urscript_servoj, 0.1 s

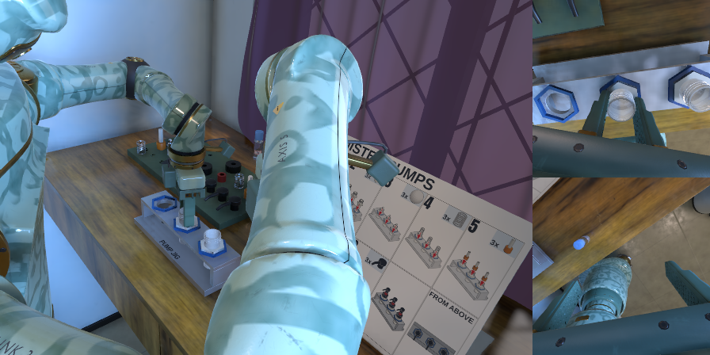R joints 126 53 -82 116 -117 134 -163, 441 -234 284, 0 0 -100, 0 -100 0, 110. L joints 93 48 -83 130 121 -115 120, 408 171 86, -1 0 -100, 1 -100 0, 30. Torso joints 198. Base. Camera 275 -570 614, 32 80 -50, 94 -33 8
servoj([2.1946, 0.9300, -1.4375, 2.0236, -2.0473, 2.3414, -2.8468]) # right
rq_move(0) # right
servoj([1.6228, 0.8303, -1.4506, 2.2727, 2.1101, -2.0021, 2.1002]) # left
rq_move(184) # left
set_torso([0.198])
set_base([0.000, 0.000, 0.0000])

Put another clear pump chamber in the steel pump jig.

servoj([2.1942, 0.9276, -1.4390, 2.0198, -2.0482, 2.3412, -2.8485]) # right
servoj([1.6015, 0.8311, -1.4535, 2.2689, 2.0829, -1.9924, 2.0898]) # left
rq_move(208) # left
set_base([0.000, 0.000, -0.0003])
